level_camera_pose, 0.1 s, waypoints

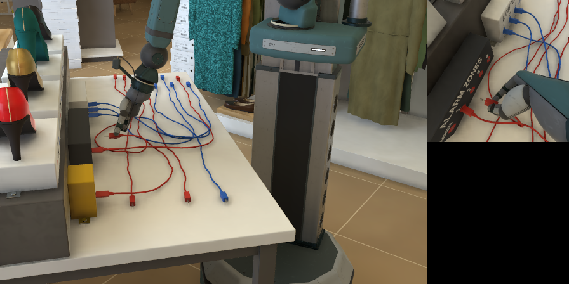R -255 573 1332, -30 64 -71, -23 68 70, 2, tips 16 34 124, 16 57 126, 7 45 63. Base. Camera 628, 1 41 91, 100 -2 0
R436643583470564429477568570002t500500500i500500500m500500500 B500500500

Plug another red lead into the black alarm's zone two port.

R433646583469564430482569570000t501515495i502485494
